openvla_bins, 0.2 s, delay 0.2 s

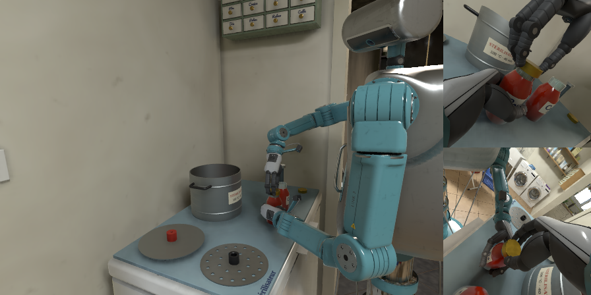R 197 161 1009, 3 98 20, -48 19 -86, 36, tips 16 20 124, 24 72 125, 7 71 125. L 220 240 1049, 49 9 87, 87 7 -49, 21, tips 15 -30 122, 21 -68 123, 4 -64 124. Base. Camera 504, -4 -98 -19

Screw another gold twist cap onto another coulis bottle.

128 128 128 132 190 140 57 128 128 128 128 128 128 128 128 128 128 128 128 128 128 128 17 128 128 128 128 128 128 128 128 128 128 128 128
